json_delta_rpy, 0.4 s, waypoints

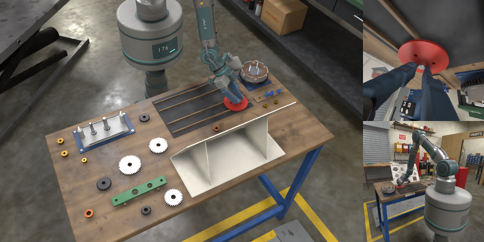R 646 104 34, 52 33 -79, -54 84 0, 17. Base. Camera 1384 -624 1084, -55 32 -77, 52 86 -1

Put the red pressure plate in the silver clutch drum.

{"arm": {"position": {"x": -16.7, "y": 31.3, "z": 59.8}, "rotation": {"roll": 0.2, "pitch": -0.2, "yaw": -4.8}, "grip": 0.00}}
